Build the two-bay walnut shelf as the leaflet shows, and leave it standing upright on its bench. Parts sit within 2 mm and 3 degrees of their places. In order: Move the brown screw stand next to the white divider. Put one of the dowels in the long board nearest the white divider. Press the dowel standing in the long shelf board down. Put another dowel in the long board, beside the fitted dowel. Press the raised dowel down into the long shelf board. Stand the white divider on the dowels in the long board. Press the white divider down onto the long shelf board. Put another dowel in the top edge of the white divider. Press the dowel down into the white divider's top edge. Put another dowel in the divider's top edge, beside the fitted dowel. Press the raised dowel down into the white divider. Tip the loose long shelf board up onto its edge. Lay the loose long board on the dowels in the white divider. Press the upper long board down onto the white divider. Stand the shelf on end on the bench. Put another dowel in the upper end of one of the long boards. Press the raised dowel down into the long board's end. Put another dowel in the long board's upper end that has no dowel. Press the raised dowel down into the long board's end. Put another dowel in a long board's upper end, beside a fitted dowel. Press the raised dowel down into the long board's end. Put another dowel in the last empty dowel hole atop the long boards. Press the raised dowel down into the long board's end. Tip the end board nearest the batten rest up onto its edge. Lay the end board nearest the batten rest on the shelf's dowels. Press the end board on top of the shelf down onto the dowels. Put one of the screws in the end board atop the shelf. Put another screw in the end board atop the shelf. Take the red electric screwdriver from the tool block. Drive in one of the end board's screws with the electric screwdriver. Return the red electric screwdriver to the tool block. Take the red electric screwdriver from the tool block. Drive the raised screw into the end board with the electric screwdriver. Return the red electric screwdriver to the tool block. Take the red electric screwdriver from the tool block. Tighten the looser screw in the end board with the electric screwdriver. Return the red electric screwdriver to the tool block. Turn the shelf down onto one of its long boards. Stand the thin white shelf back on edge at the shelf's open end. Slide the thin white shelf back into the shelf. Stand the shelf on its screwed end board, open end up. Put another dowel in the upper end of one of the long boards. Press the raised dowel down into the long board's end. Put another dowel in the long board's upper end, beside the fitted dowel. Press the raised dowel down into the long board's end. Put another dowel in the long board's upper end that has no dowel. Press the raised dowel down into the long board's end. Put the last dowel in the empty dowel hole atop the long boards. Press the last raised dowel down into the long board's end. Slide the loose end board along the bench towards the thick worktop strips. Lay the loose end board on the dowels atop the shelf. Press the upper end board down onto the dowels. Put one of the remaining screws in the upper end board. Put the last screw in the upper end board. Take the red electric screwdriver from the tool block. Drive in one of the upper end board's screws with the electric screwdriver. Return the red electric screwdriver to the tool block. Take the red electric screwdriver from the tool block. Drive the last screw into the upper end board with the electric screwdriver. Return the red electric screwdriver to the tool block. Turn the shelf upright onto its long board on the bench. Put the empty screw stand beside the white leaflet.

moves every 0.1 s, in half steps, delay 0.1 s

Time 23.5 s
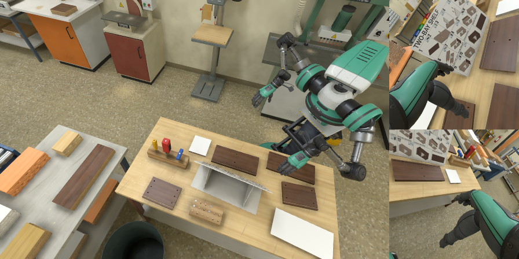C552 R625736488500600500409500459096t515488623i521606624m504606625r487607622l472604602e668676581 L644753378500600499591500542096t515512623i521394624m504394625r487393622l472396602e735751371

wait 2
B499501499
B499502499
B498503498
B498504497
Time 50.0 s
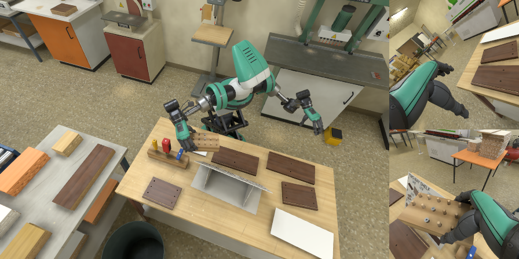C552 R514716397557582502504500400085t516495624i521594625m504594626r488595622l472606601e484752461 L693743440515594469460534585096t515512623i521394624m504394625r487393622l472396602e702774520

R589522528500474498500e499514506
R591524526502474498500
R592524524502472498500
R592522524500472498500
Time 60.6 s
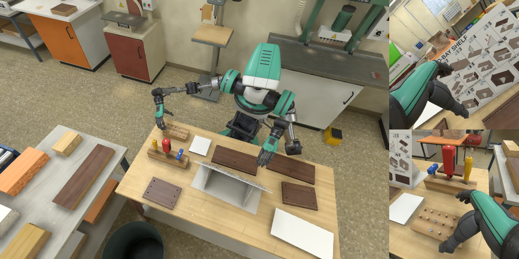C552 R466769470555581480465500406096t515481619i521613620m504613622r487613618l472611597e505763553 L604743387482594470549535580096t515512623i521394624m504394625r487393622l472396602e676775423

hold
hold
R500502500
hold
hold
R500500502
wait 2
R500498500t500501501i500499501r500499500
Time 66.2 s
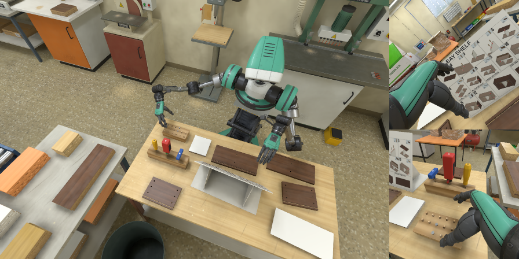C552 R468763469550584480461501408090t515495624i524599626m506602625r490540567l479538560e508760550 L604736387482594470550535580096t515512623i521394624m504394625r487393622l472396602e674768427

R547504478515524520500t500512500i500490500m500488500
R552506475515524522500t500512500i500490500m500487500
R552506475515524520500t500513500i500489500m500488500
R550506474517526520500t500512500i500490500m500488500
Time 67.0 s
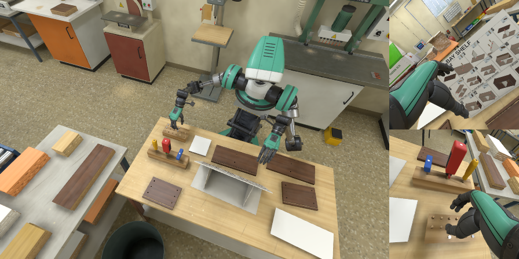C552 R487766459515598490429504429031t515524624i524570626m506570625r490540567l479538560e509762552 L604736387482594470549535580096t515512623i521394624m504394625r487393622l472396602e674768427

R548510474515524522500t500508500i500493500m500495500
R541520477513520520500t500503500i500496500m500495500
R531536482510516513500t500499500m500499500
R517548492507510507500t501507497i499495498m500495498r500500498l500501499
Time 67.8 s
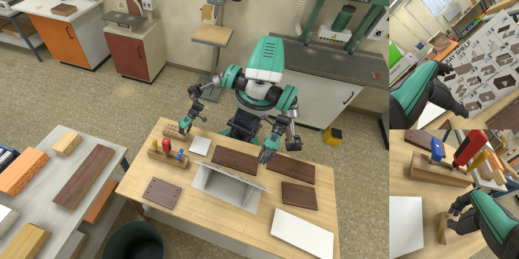C552 R496778454500600500418500443006t516537623i523558624m506559624r490540565l478539559e511766545 L604736387482594470550535580096t515512623i521394624m504394625r487393622l472396602e674768427

Rt499495502i501504501m500503501r500500501l500500501
hold
Rl500500502
hold
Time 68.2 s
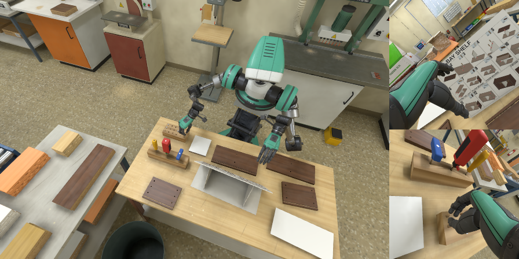C552 R496778454500600500418500443013t515534624i524561625m506561625r490540566l478539559e511766545 L604736387482594470549535580096t515512623i521394624m504394625r487393622l472396602e674768427

Rt500498500
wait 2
R492512499
R484526496
R483532494
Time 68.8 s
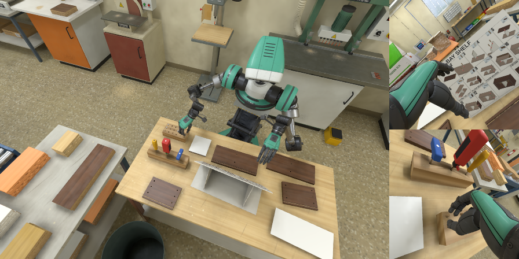C552 R495779453500600500418500443015t515532624i524562625m506562625r490540566l479539559e511766546 L604736387482594470549535580096t515512623i521394624m504394625r487393622l472396602e674768427

R486530496
R494524497498500500500
R498520500
R500512500
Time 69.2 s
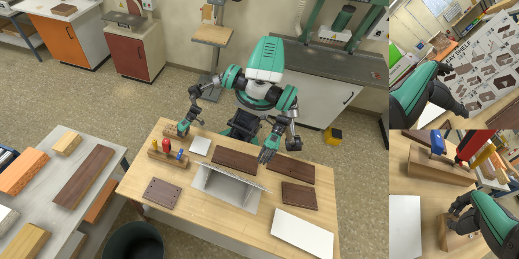C552 R492785452500600500418500443015t515532624i524562625m506562625r490540566l479539559e512768547 L604736387482594470549535580096t515512623i521394624m504394625r487393622l472396602e674768427

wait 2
R500500500
R500496500t500502500i500498500m500498500
Rt500504500i500496500m500496500
Rt500504500i500496500
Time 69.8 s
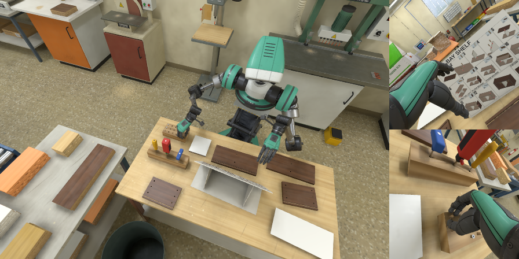C552 R492786453500600500418500443013t515533624i524561625m506561625r490540566l479539559e512768547 L604736387482594470549535580096t515512623i521394624m504394625r487393622l472396602e674768427

Rt500504500i500495500m500496500
Rt500504500i500495500m500496500
Rt500504500i500495500m500496500
Rt500504500i500495500m500496500
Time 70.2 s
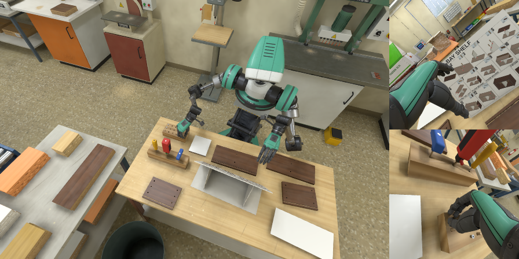C552 R492786453500600500418500443003t515538624i524555625m506556625r490540566l479539559e512768547 L604736387482594470549535580096t515512623i521394624m504394625r487393622l472396602e674768427

Rt500501500m500496500
Rt500502499i499499499m500500499
Rt500503499i499499499m500500499r500500498l500500498
Rt500505498i499498499m500499499r500500497
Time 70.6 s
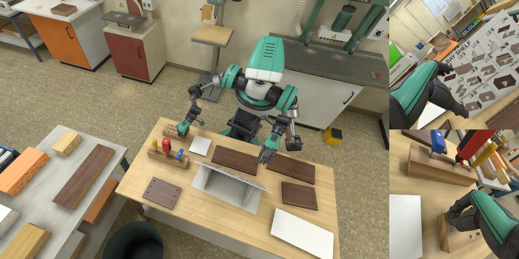C552 R492786452500600500418500443000t515538624i524552625m506554625r490540566l479539559e512768547 L604736387482594470549535580096t515512623i521394624m504394625r487393622l472396602e674768427

Rl501500497
Rr500501498l501501498
hold
hold
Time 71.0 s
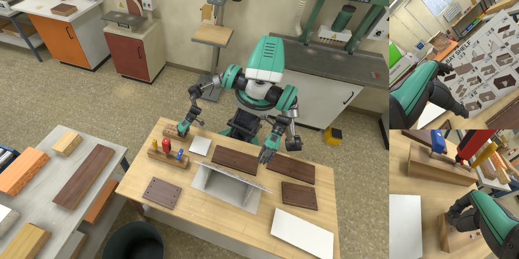C552 R492786452500600500418500443000t515539624i524552625m506554625r490541563l479540556e512768547 L604736387482594470549535580096t515512623i521394624m504394625r487393622l472396602e674768427

hold
hold
hold
hold
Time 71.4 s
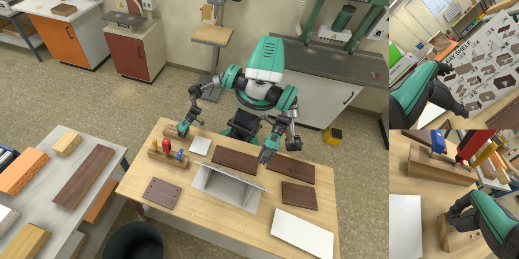C552 R492786452500600500418500443000t515539624i524552625m506554625r490541562l479540556e512768547 L604736387482594470549535580096t515512623i521394624m504394625r487393622l472396602e674768427

hold
hold
hold
hold
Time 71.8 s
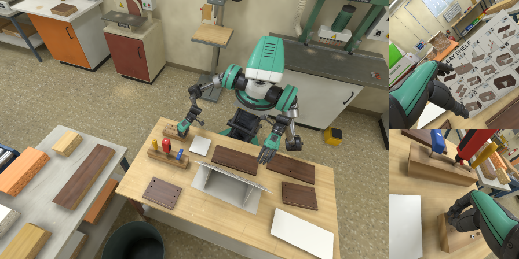C552 R492786452500600500418500443000t515539624i524552625m506554625r490541562l479540556e512768547 L604736387482594470549535580096t515512623i521394624m504394625r487393622l472396602e674768427

hold
hold
hold
hold
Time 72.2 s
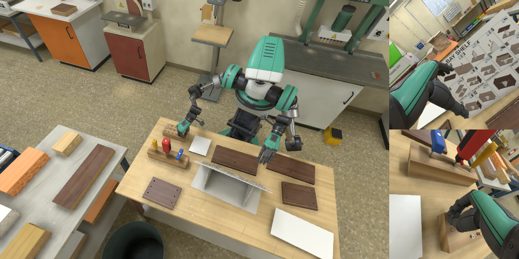C552 R492786452500600500418500443000t515539624i524552625m506554625r490541562l479540556e512768547 L604736387482594470549535580096t515512623i521394624m504394625r487393622l472396602e674768427

hold
hold
hold
hold
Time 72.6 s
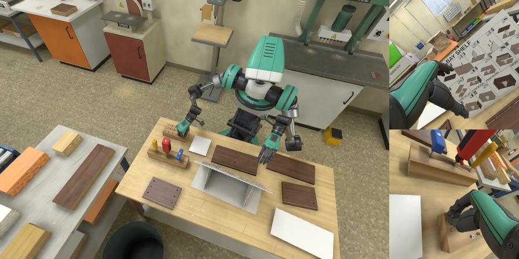C552 R492786452500600500418500443000t515539624i524552625m506554625r490541562l479540556e512768547 L604736387482594470549535580096t515512623i521394624m504394625r487393622l472396602e674768427

hold
hold
hold
hold
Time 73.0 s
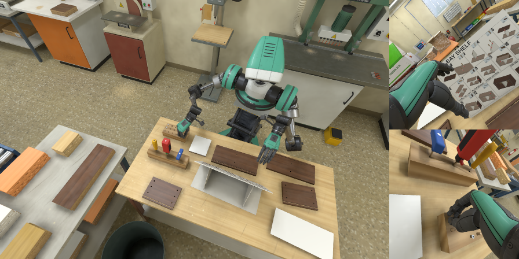C552 R492786452500600500418500443000t515539624i524552625m506554625r490541562l479540556e512768547 L604736387482594470549535580096t515512623i521394624m504394625r487393622l472396602e674768427

hold
R500484502
R500464500
R506444497500498500500
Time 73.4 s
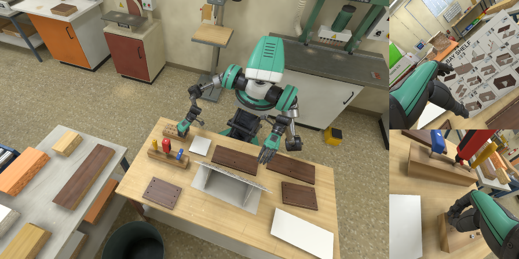C552 R492784453500600500418500443000t515539624i524552625m506554625r490541562l479540556e512767546 L604736387482594470549535580096t515512623i521394624m504394625r487393622l472396602e674768427

R521440493500492500500
R557458483500480500500
R591484472500470500500
R610500464500462500500e510510469
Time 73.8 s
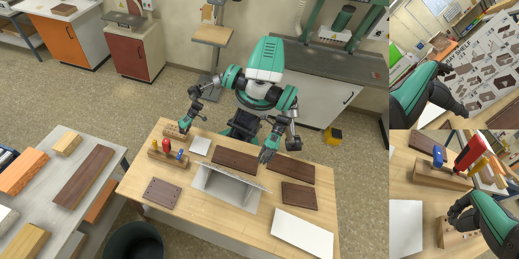C552 R500774450500600500424500435000t515539624i524552625m506554625r490541562l479540556e512766541 L604736387482594470549535580096t515512623i521394624m504394625r487393622l472396602e674768427

R612502464500460500500e511510465
R612504464500462500500e515512462
R612504464500462498500
R612504464500460498500
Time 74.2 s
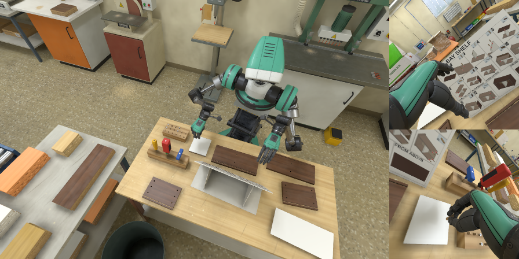C552 R524775442499600500445499417000t515539624i524552625m506554625r490541562l479540556e515768532 L604736387482594470549535580096t515512623i521394624m504394625r487393622l472396602e674768427

R612504464500460498500
R610504464500462500500
R610504464500462500500
R612504464498462498500
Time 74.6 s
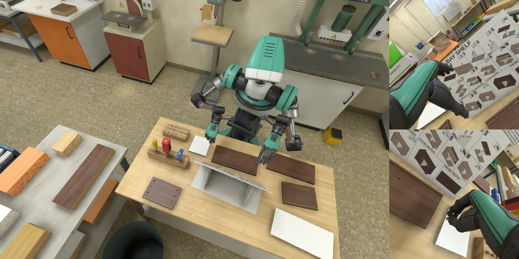C552 R548776434499600500471500404000t515539624i524552625m506554625r490541562l479540556e521770521 L604736387482594470549535580096t515512623i521394624m504394625r487393622l472396602e674768427

R612504464498462498500
R610502464500462500500
R609504466500462500500
R599512469498466498500
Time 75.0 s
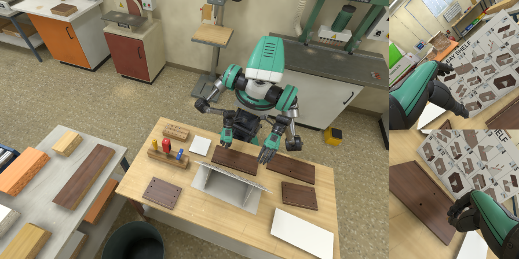C552 R571776426499600500499500400000t515539624i524552625m506554625r490541562l479540556e529771508 L604736387482594470549535580096t515512623i521394624m504394625r487393622l472396602e674768427

R584522475498470498500e531500468
R550534485498482500500
R519544494
R502532500500500498500
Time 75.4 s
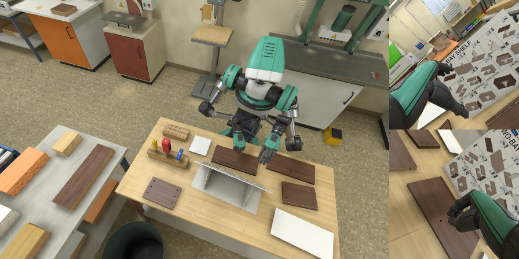C552 R586782422499600500517500401000t515539624i524552625m506554625r490541562l479540556e534772505 L604736387482594470549535580096t515512623i521394624m504394625r487393622l472396602e674768427

R498512502500500498500
hold
hold
hold
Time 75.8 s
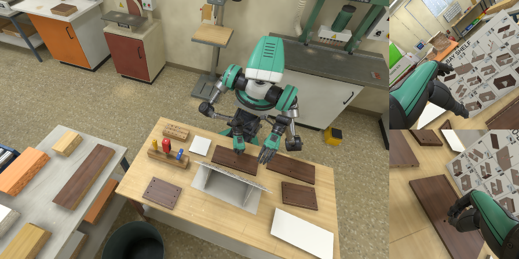C552 R586785422500600500517500401000t515539624i524552625m506554625r490541562l479540556e534773506 L604736387482594470549535580096t515512623i521394624m504394625r487393622l472396602e674768427

hold
R498498500
R498498498
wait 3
R499508508495500495500
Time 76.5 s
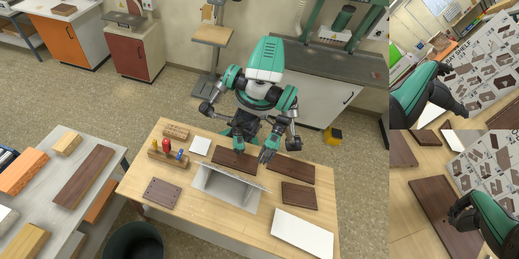C552 R586785421500600500517500401000t515539624i524552625m506554625r490541562l479540556e534773506 L604736387482594470549535580096t515512623i521394624m504394625r487393622l472396602e674768427

R498516514491500493500
R496518514491500493500
R497514508495500495500
R498512502
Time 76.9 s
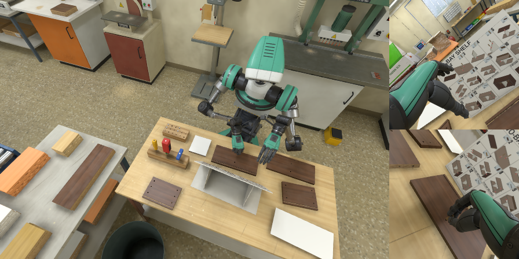C552 R585788423505600494517494402000t515539624i524552625m506554625r490541562l479540556e532777512 L604736387482594470550535580096t515512623i521394624m504394625r487393622l472396602e674768427

R498510498
R500510498
R500508500
R500506502
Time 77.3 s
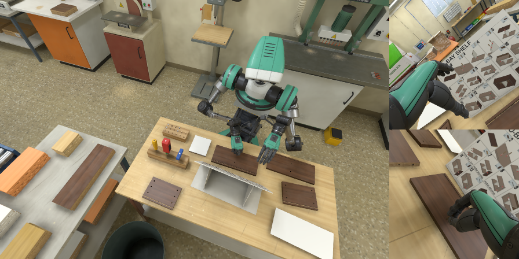C552 R585790423505600494517493402000t515540624i524552625m506554625r490541562l479540556e532777513 L604736387482594470549535580096t515512623i521394624m504394625r487393622l472396602e674768427

R500504502500500500500
hold
hold
R500492500
